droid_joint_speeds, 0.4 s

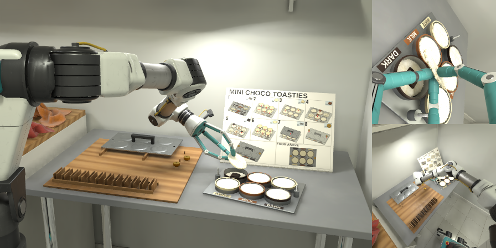R joints 82 43 -118 67 68 -109 -147, 500 -618 846, -51 -71 -48, -84 31 44, 2, tips 0 -7 199, 9 6 200, -5 2 199. Torso joints 347. Base. Camera -831 -409 1421, 95 -4 -32, -3 -100 1

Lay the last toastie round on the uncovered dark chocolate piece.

[-0.03, -0.02, 0.00, -0.04, 0.00, 0.02, 0.00, 1.00, 0.000, 0.000, 0.000, 0.000, 0.000, 0.000, 0.000, 0.000, 0.000, 0.000, 0.000, 0.000, 0.000]
